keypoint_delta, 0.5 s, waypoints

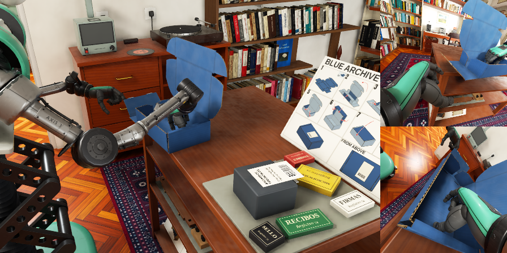R -49 551 1013, 12 99 7, -51 0 86, 42, tips 17 7 125, 15 86 125, 6 43 74, -10 40 66, -22 39 60. L -318 553 1265, 55 58 -60, -82 25 -51, 47, tips 15 -5 124, 15 -91 126, 6 -44 74, -10 -40 66, -22 -39 60. Base. Camera 1298, -1 46 89, 100 2 0

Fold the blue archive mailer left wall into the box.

R502513498489500512504500487t503505500i502494500m500500500r499500500l501500500 L502515495507492498497495491t500496500i500504500m500501500r500500500l501500499 B500500500
